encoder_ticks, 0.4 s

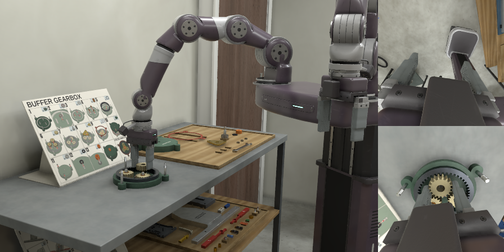R joints 14 63 14 77 0 26 127, 499 -295 49, 0 0 -100, -63 77 0, 47. L joints 39 -5 28 128 0 29 -39, 247 341 274, 0 0 -100, 0 -100 0, 94. Torso joints 864. Base. Camera 973 1089 483, -41 -89 -20, -91 42 1
2202,2761,2212,2928,2046,2340,3497,47,2493,1990,2367,3506,2048,2377,1603,94,864,0,0,2048

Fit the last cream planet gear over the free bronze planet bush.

2205,2761,2215,2930,2046,2336,3514,37,2494,1988,2367,3508,2048,2377,1601,94,863,0,0,2048
